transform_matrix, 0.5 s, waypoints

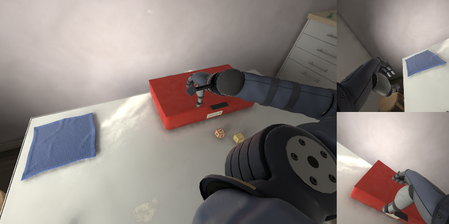R 387 -479 234, 26 -12 -96, 86 -43 28, 84, tips 15 -3 125, 21 96 126, 4 96 126, -13 97 122, -28 98 106. L 472 252 224, 41 -26 -87, -87 18 -46, 30, tips 15 -25 124, 21 -69 125, 4 -70 125, -13 -69 122, -28 -72 109. Base. Head -45 46. Camera 107 -57 645, 49 -49 -72, -71 -71 0
right matrix: 0.443 0.859 0.256 0.387 0.896 -0.426 -0.124 -0.479 0.003 0.285 -0.959 0.234; gripper: 0.084; thumb: 0.015 -0.003 0.125; index: 0.021 0.096 0.126; middle: 0.004 0.096 0.126; ring: -0.013 0.097 0.122; little: -0.028 0.098 0.106
left matrix: -0.277 -0.868 0.413 0.472 -0.949 0.180 -0.258 0.252 0.149 -0.463 -0.874 0.224; gripper: 0.030; thumb: 0.015 -0.025 0.124; index: 0.021 -0.069 0.125; middle: 0.004 -0.070 0.125; ring: -0.013 -0.069 0.122; little: -0.028 -0.072 0.109
base: 0.000 0.000 0.000
head: -0.784 0.803

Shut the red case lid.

done
